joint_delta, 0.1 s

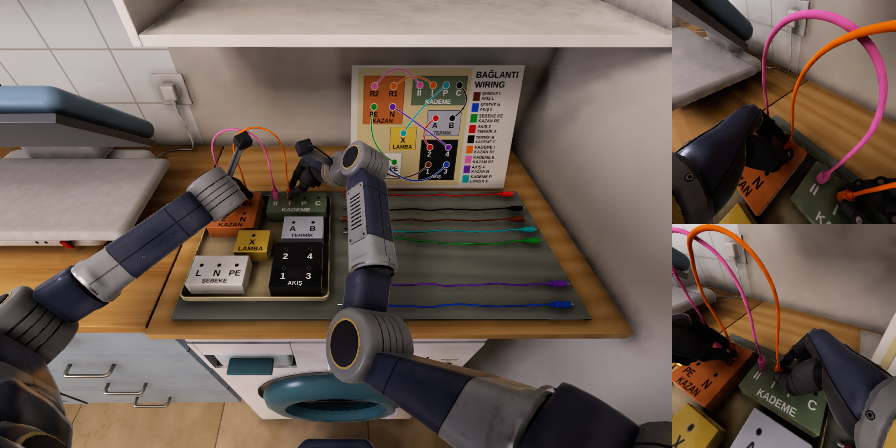R joints -39 57 45 59 1 -66 -1, 649 105 972, -6 59 -80, 98 18 6, 0, tips 17 37 124, 16 58 127, 7 45 63, -10 43 56, -22 42 51. L joints 43 63 -81 91 18 -76 119, 641 215 972, 52 -32 -79, -50 -87 2, 0, tips 14 -37 124, 16 -58 126, 6 -45 63, -10 -43 56, -22 -42 51. Torso joints 595. Base. Head 0 48. Camera 113 2 1455, 67 0 -75, 0 -100 0

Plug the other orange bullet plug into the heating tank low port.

R499498501500500501500500t500500500i500500500m500499501r500500500l500500500 L499499499498499501500500t500500500i500500500m500500500r500501500l501501500 B500500500
